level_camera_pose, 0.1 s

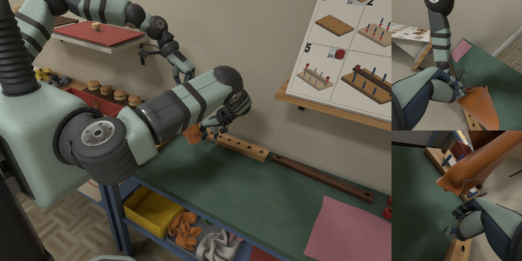R 61 629 826, 0 100 1, -83 0 55, 30, tips 13 18 104, 17 61 105, 3 61 105, -11 61 103. L -35 392 784, 0 100 -1, -89 0 45, 0, tips 13 -33 105, 19 -41 105, 4 -40 106, -11 -39 102. Base. Camera 694, 1 58 81, 100 -2 0
R515657457500600501417500555030t500500500i500500500m500500500r500500500 L491598446500600499411500545000t500500500i500500500m500500500r500500500 B500500500

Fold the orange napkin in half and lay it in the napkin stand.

R515657457500600501417499555030t500500499m500501500 L492599445500600499407500537000t503473486i497514494m500509495
